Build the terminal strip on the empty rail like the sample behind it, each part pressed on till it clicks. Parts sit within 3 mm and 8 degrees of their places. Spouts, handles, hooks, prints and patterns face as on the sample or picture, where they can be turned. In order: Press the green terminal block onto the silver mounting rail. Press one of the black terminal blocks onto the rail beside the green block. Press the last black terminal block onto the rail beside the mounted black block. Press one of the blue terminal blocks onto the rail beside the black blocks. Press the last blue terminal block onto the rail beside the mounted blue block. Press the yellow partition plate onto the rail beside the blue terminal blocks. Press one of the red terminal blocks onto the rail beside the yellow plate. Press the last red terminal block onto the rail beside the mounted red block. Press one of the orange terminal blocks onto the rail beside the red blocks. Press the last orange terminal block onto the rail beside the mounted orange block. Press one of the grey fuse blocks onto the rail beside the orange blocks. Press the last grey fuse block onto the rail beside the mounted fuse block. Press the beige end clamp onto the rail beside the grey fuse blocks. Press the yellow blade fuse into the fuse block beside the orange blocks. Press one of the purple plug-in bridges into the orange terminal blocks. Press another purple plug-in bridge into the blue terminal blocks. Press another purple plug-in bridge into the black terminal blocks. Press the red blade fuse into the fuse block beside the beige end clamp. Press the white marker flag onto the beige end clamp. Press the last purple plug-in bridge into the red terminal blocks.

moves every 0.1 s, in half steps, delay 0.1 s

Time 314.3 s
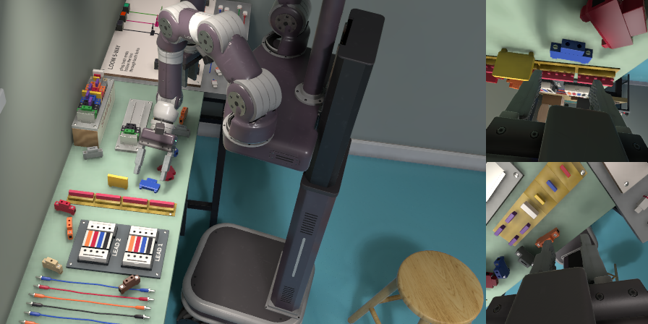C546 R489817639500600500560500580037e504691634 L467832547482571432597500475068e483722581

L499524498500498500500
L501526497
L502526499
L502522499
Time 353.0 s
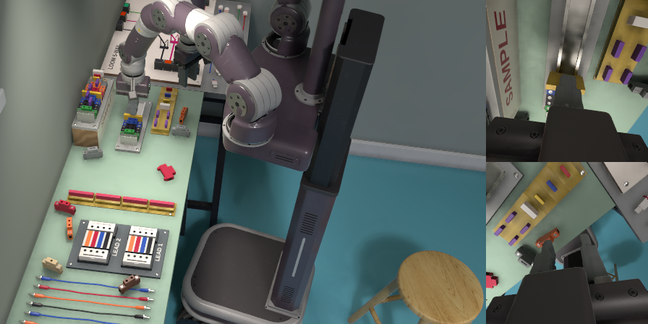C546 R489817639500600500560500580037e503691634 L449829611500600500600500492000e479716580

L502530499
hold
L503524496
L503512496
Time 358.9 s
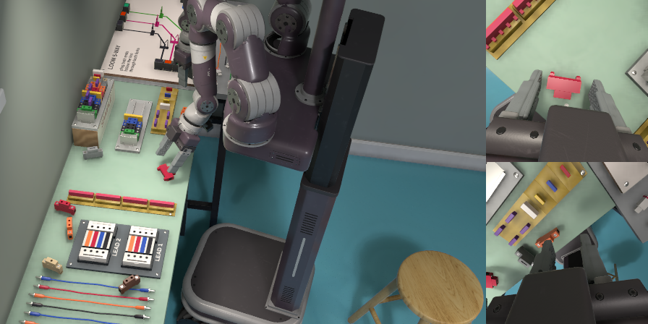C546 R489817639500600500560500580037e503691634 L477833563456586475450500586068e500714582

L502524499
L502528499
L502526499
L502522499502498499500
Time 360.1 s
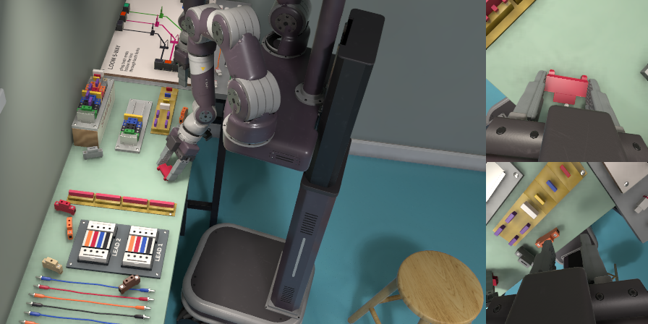C546 R489817639500600500560500580037e503691634 L477842563457587475449500586056e499723584

L501498497500500500490
L499498498500500500490
L500500500500500500490
L502500499
hold
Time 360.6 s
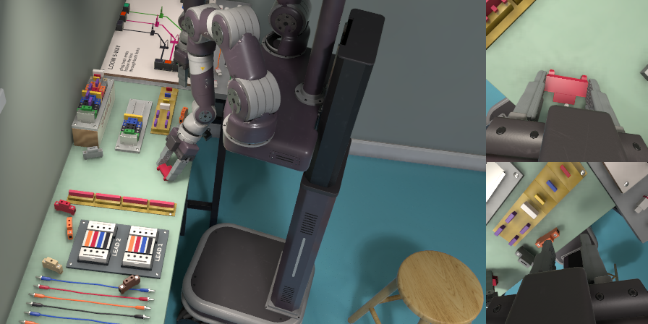C546 R489817639500600500560500580037e503691634 L477842563457587475449500586056e499723584

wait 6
L503500496
hold
hold
hold
L501476497
L499454498501500502500
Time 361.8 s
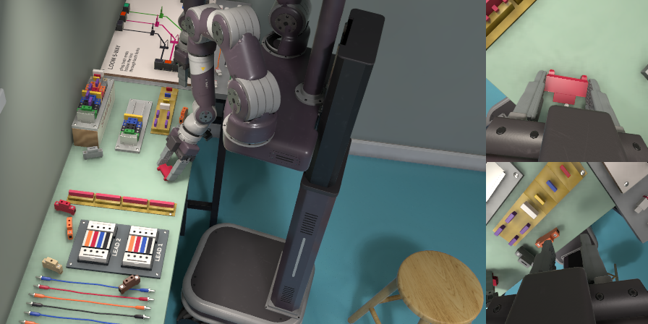C546 R489817639500600500560500580037e503691634 L478842563457587475449500586056e499723584

L495442498504496504500
L487444497507492505500
L476454496515486508500
L467468496521480512500
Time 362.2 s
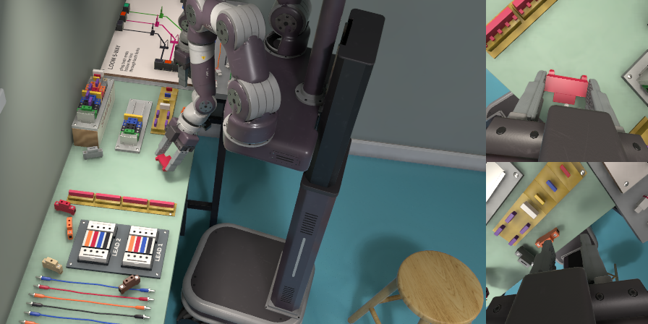C546 R489817639500600500560500580037e503691634 L475831563456587477446494584056e499713581

L462482499526476512500
L462494501530474512500
L463504503535472512500
L467508505538472510500
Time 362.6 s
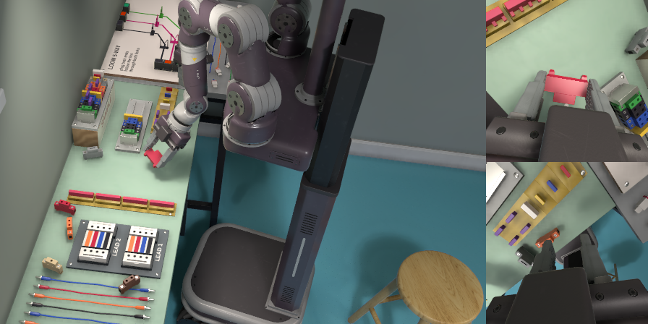C546 R488817639500600500560500580037e503691634 L467828563452587487433474569056e496708572

L470512506540472504500
L473512509544472503500
L477510512547472499500e481514454
L482510513549474495500e467512461
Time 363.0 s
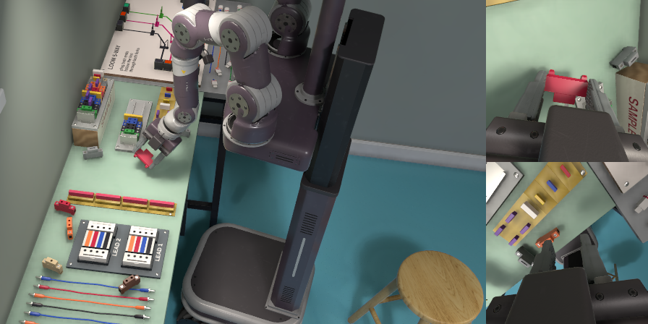C546 R489817639500600500560500580037e503691634 L460831565450587503422454543056e493711561

L489508514552476492500e460514464
L496506518553476489500e464514460
L503502519553478485500
L508496521552480483500
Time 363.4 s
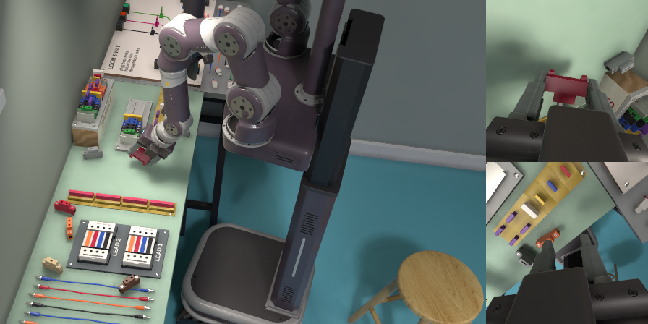C546 R488817639500600500560500580037e503691634 L458833568454585526414450510056e486714553

L514490520553484480500
L519488520552488478500
L523482520549490478500
L525478519546492479500
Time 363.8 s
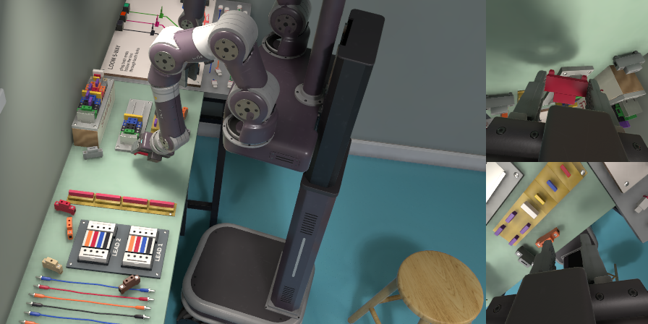C546 R489817639500600500560500580037e504691634 L461830572462575554408467481056e479718542

L528476515544496480500
L531476513544498480500
L533484512542500481500
L532496511537502484500
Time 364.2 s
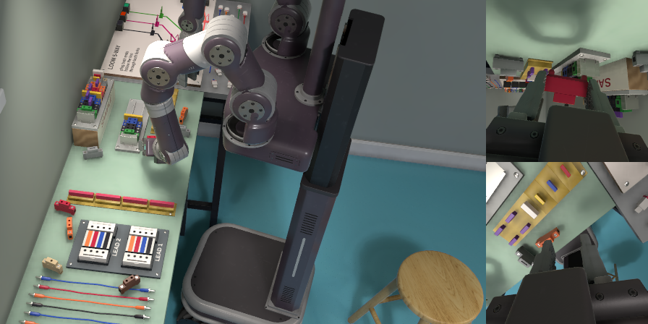C546 R489817639500600500560500580037e504691634 L466827575470563572405486472056e476721535

L525518505528504488500
L517538503519504493500
L510550502509502496500
L507550501
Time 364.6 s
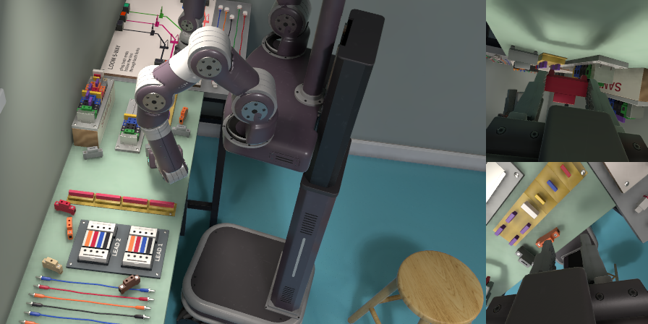C546 R488817639500600500560500580037e504691634 L470832576476550583404499473056e473733527

L504530500
hold
hold
L502498499
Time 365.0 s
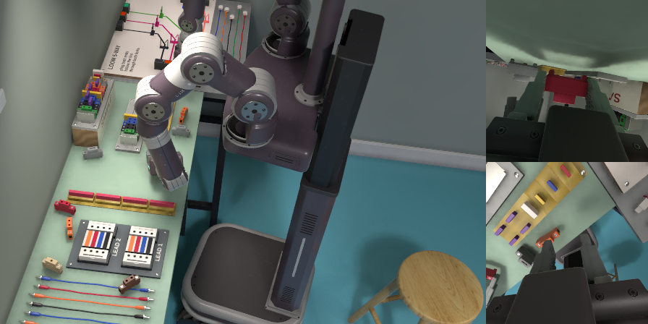C546 R489817639500600500560500580037e504691634 L471838576476551583404499473056e473741527

L502500499
L500504500
L501506502
L503508501
L502508499
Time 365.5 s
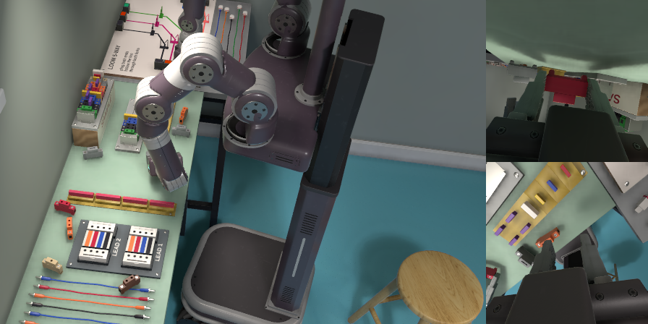C546 R489817639500600500560500580037e504691634 L471839577476551583404499473056e473741527

L502504499
hold
hold
hold
hold
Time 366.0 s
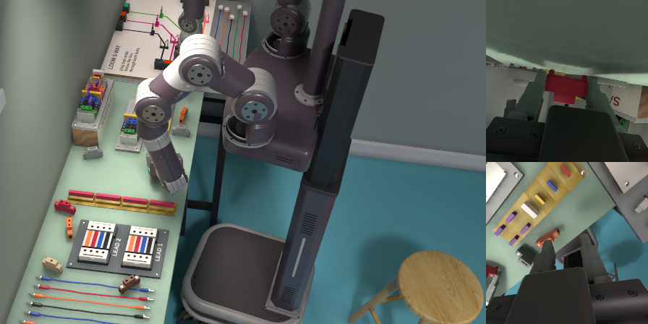C546 R489817639500600500560500580037e504691634 L471840577476551583404499473056e473743527

L501498502
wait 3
L502500499
L502506499
L502510499
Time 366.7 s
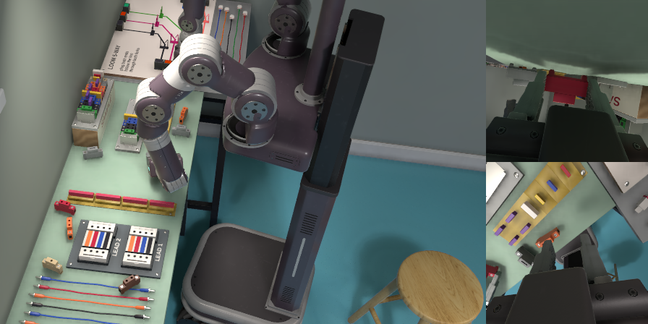C546 R489817639500600500560500580037e504691634 L471840577476551583404499473056e473743528

L502510499
L502498499
hold
hold
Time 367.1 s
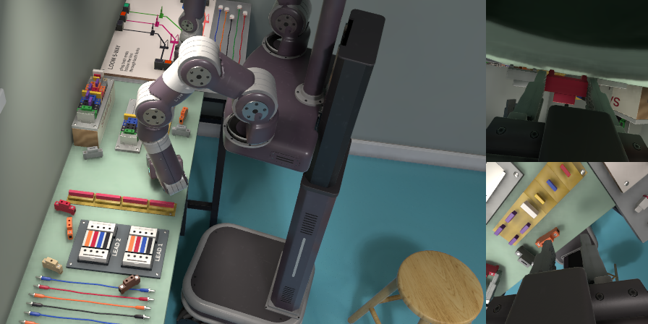C546 R489817639500600500560500580037e504691634 L471841577476550583404499473056e473744527

hold
hold
hold
L501498502500500500527
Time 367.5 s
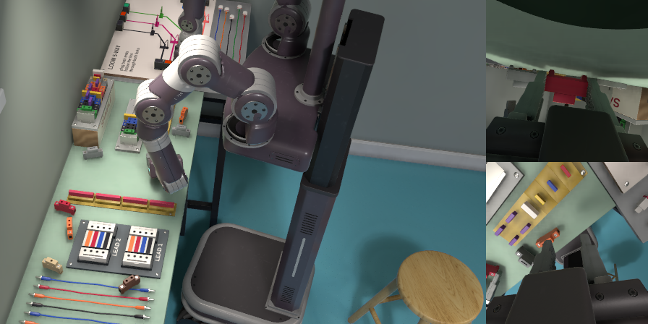C546 R489817639500600500560500580037e504691634 L471841577476551583404499473056e473744528

hold
hold
hold
L503498496
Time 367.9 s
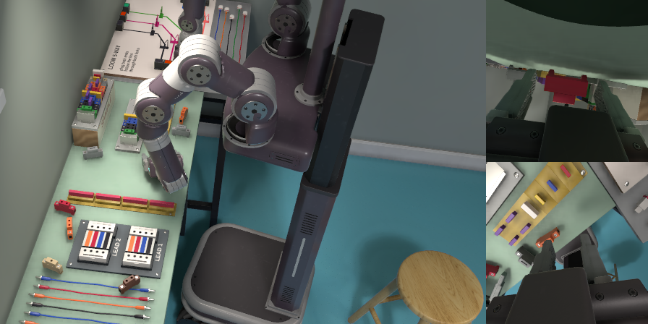C546 R488817639500600500560500580037e504691634 L471841577476551583404499473083e473743528

L504496494
L505492488
L507488483
L508484480
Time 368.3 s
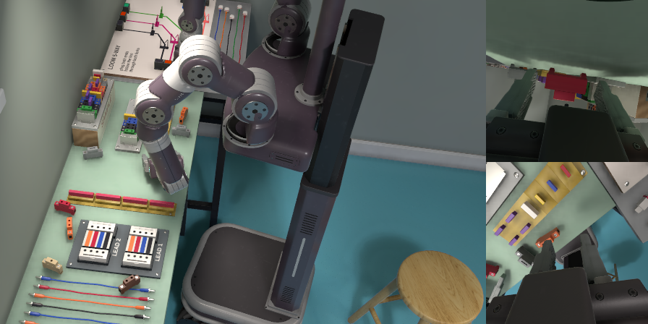C546 R489817639500600500560500580037e504691634 L471840575476551583404499473083e473743526

L509484478
L507486479
L505492488
hold
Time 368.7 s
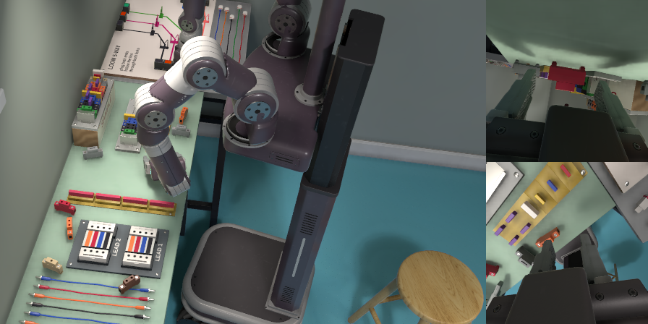C546 R489817639500600500560500580037e504691634 L473837571476551583404499473083e473740520

hold
L497478499
L490460498496498502500
L476462496492492502500
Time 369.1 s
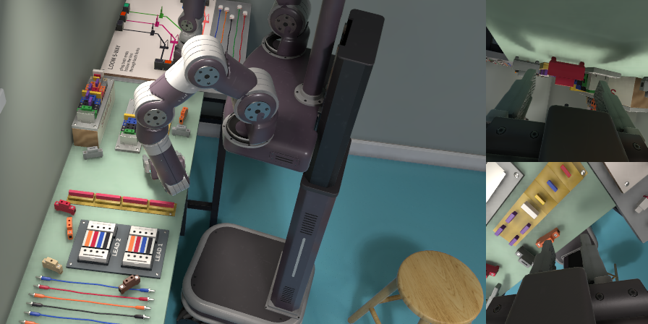C546 R488817639500600500560500580037e504691634 L472834570476551582404499473083e473738520

L460474496487488500500
L447488493481486503500
L439496490479484504500
L435498490478482504500
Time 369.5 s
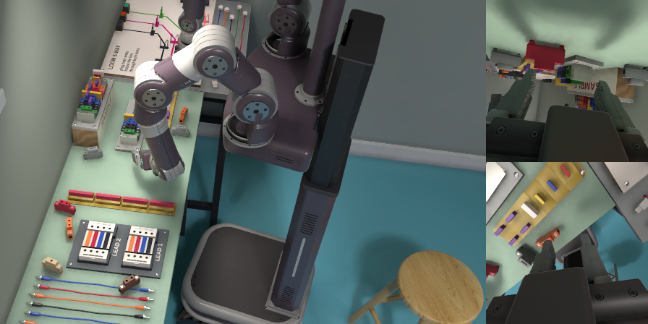C546 R489817639500600500560500580037e504691634 L463830569468560574407494465083e472728524

L433498491474482506500
L431496492471482510500
L430492495471480510500e516466550
L430484499470480511500
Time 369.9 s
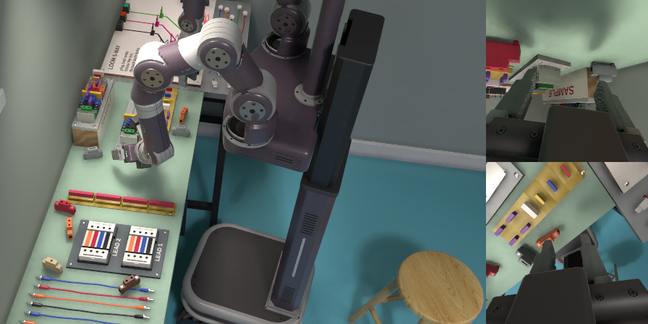C546 R488817639500600500560500580037e504691634 L448829567456570557413482455083e472721533

L436476503465482511500
L455474509462484505500
L483478515462488495500
L523488524466498481500
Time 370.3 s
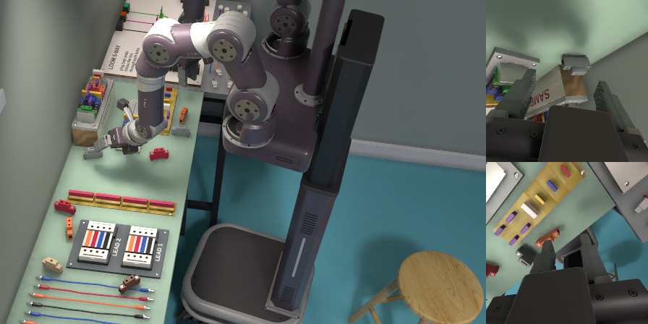C546 R489817639500600500560500580037e504691634 L436825569447579533420467451083e477712544

L554496531474506471500
L567500531481510467500
L568498529484512468500
L568494524485512470500
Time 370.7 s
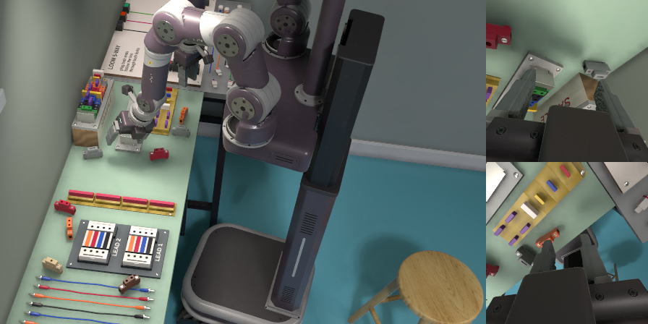C546 R489817639500600500560500580037e504691634 L447824575466592519412476459083e482704554

L568490520483510471500
Re502500499 L567492513484510472500e507480532
Re504500498 L565496510483510475500e502486535
L560502508484508477500e508498530
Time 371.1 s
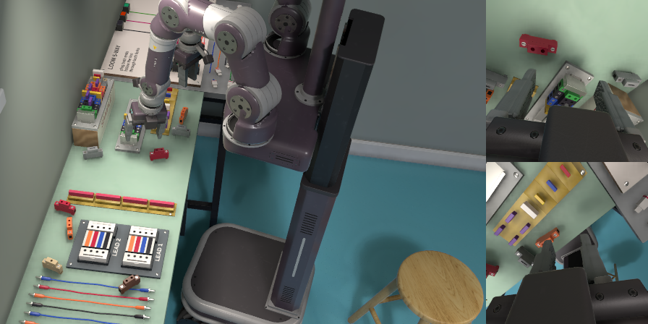C546 R489817639500600500560500580037e504691634 L461822579487599510406490468083e485700560

L555508506486508480500e511510526
L538522504491506487500e500522522
Re494500501 L522534500495502494500
L510528497
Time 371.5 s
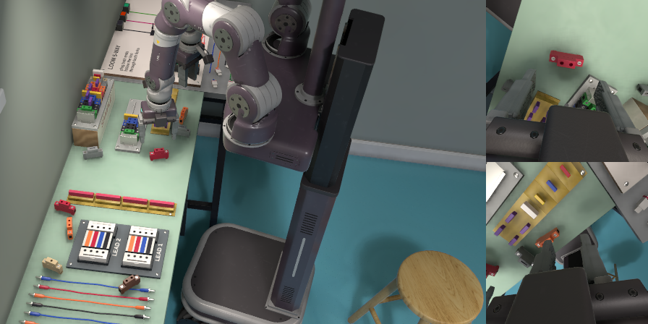C546 R489817639500600500560500580037e505691634 L470826581499600501404499473083e486701566

hold
hold
hold
L502506499500500500462
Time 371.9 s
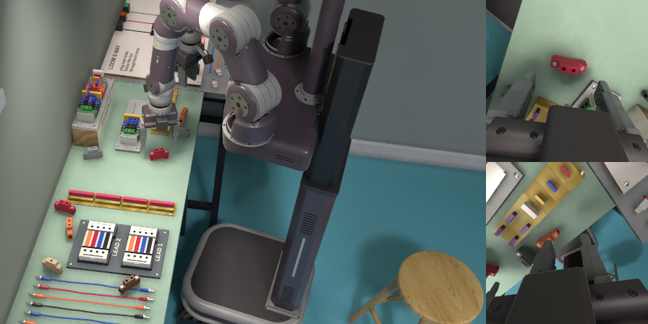C546 R489817639500600500560500580037e504691634 L471828580499600501404499473083e485704568

L499516498
L499522498
L501524497
L502522499
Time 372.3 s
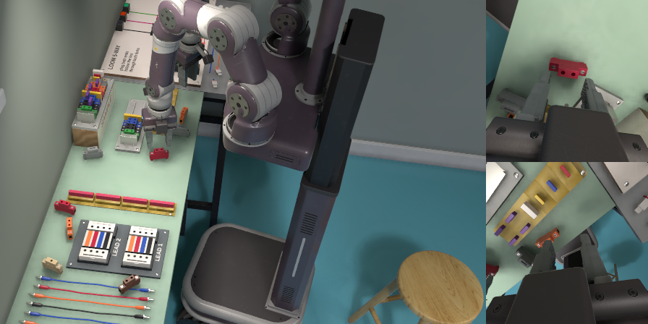C546 R488817639500600500560500580037e504691634 L470832580499600500404499473045e484707568

L502518499502500499500
L502512499
L500504500500500500500
L502500499
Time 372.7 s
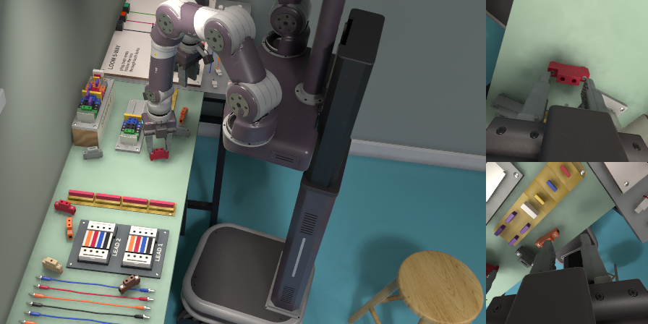C546 R489817639500600500560500580037e504691634 L470836580500600501404500473045e483710569

hold
hold
L502498499500500500460
L501498497500500500460
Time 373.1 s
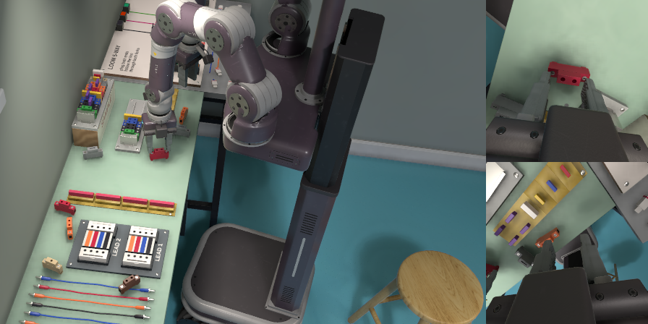C546 R489817639500600500560500580037e504691634 L471836580500600500404500473045e483711569

L499500498500500500468
hold
L502500499
hold
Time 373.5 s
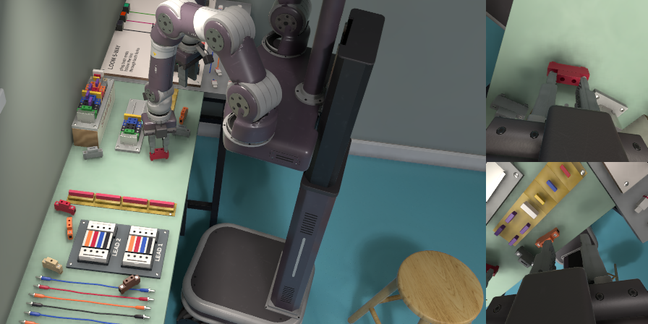C546 R489817639500600500560500580037e504691634 L470836580500600500404500473029e483711569

hold
L502482499
L502460499500502500500
L499440503500506500500
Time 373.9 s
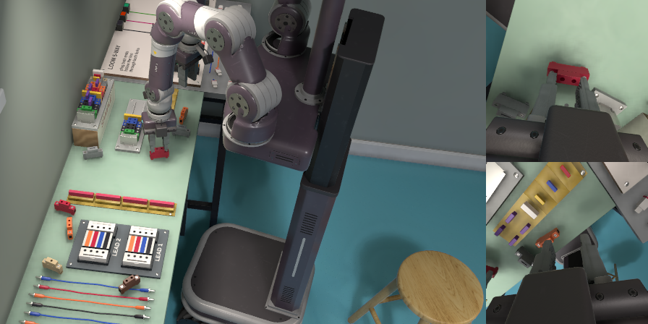C546 R488817639500600500560500580037e504691634 L470834580500600501404500473029e483710569

L495428512500510500500
L477426538500518500500
L460434567500524500500
L445458590500526500500
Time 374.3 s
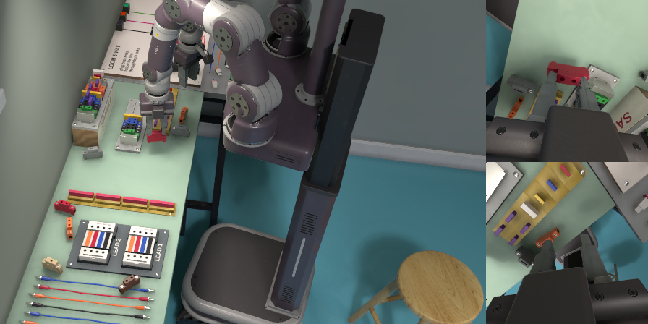C546 R489816639500600500560500580037e504691634 L466818588499600501401500485029e487697568

L437486598500524500500
L437504598500522500500
L444510589503522501500
L460512567503518501500
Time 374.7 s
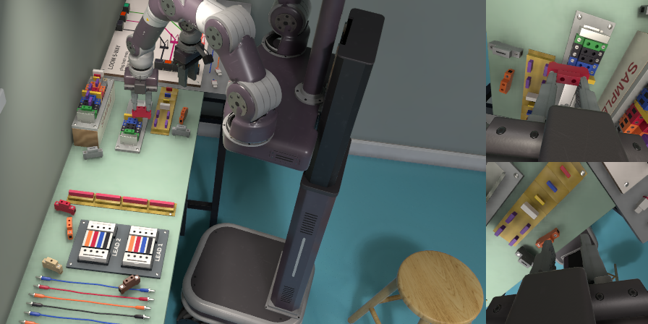C546 R488817639500600500560500580037e504691634 L454816607501600500400501500029e484702575

L475510544503510501500
L487504520501504502500
L496500504501502502500
hold
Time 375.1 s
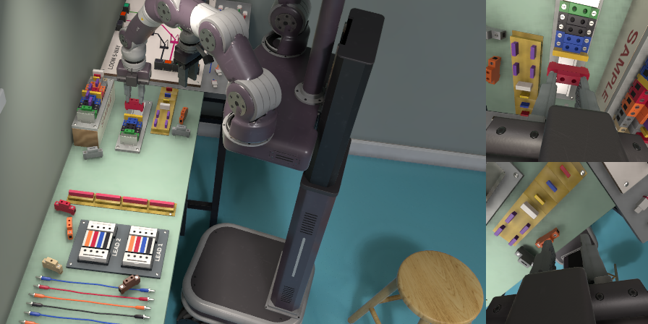C546 R489817639500600500560500580037e504691634 L449818615500600500400500507029e482710579

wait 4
L501498497
hold
hold
L501506497
L501516497
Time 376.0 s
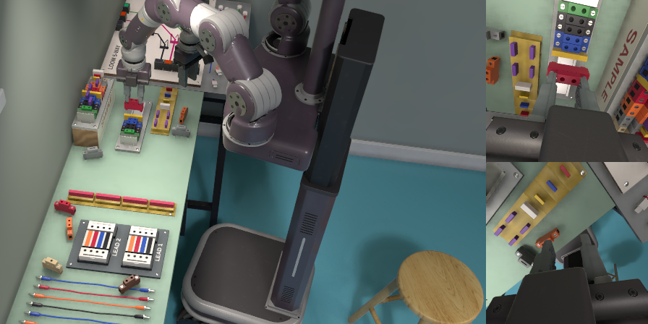C546 R489817639500600500560500580037e504691634 L449818615500600501400500508029e482710579

L502526499
L504532498
L503534496
L500534496
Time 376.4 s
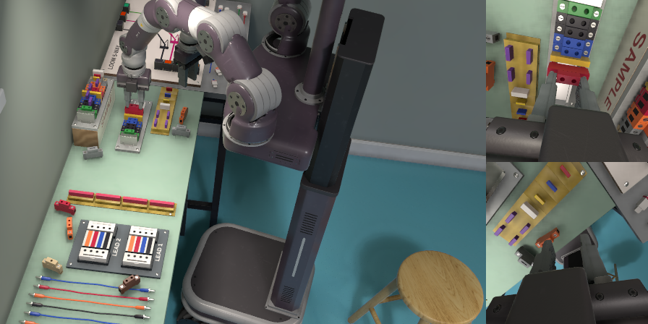C546 R489817639500600500560500580037e504691634 L449825614500600500400500508029e481714580

L502528495
L502522495
L501516497
L501514497
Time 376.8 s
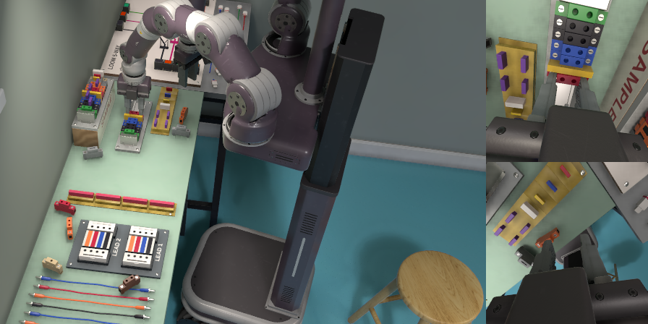C546 R489817639500600500560500580037e504691634 L449831614500600501400500508029e480719581

L501514497
L501512497
L501516497
L501522497
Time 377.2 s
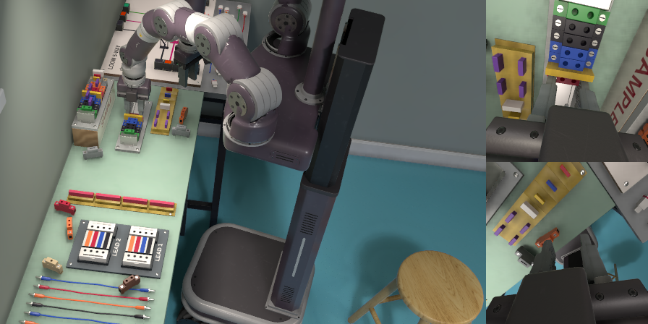C546 R489816639500600500560500580037e504691634 L449833614500600500400500508029e480722581

L501528497
L501528497
L503520496
L503512496
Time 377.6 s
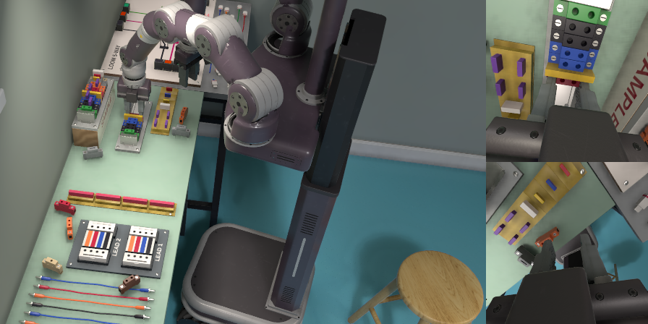C546 R489816639499600500560500580037e504691634 L449833614500600500400500508030e479723582

L503502496
L503492496
L503490496
hold
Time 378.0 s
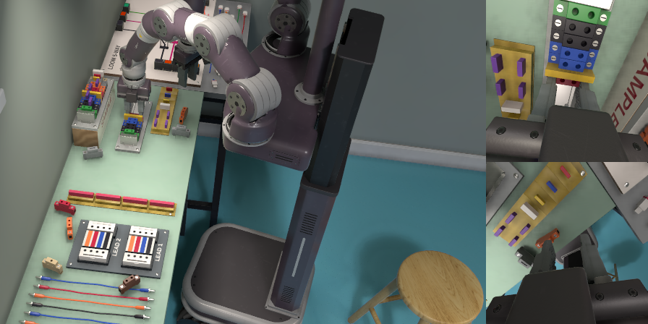C546 R488817639500600500560500580037e504691634 L449833614500600501400500508029e480722581

hold
hold
L503496496
hold
hold
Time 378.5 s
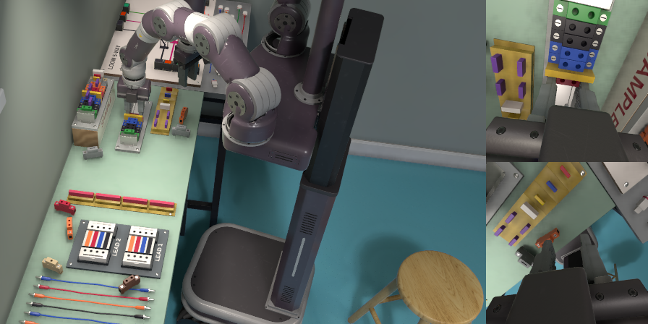C546 R489817639500600500560500580037e504691634 L449833614500600501400500508029e480722581

hold
L501498497
hold
hold
hold
